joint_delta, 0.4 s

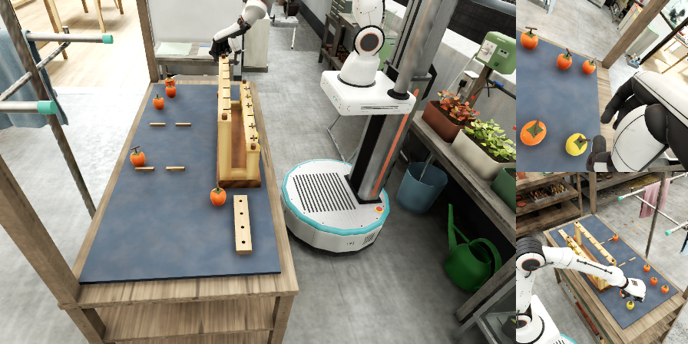R joints 18 16 117 -30 14 32, 631 -178 946, 0 1 -100, 89 -46 -1, 12, tips 24 42 155, 25 89 157, 9 61 105, -14 57 94, -30 55 84. Torso joints 541. Base. Camera 715 1221 1484, -15 -75 -64, -99 15 6

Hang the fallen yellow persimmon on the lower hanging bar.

R479506500312541733498t500502500i500499499m500500501r500500500l500500500 B500500500
